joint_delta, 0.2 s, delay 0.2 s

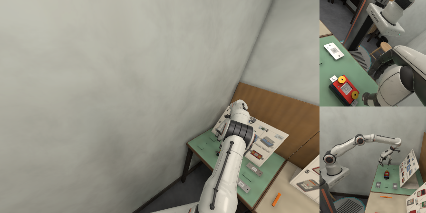R joints 45 60 47 -54 145 127, 467 -425 146, -2 3 -100, -64 77 3, 49, tips 21 31 176, 34 102 178, 9 102 178, -14 57 94, -30 55 84. Torso joints 556. Base. Camera 29 139 840, 82 -14 -56, -17 -99 0

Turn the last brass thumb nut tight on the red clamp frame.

R497475528496507499501t500500500i500500500m500500500r500500500l500501499 B500500500
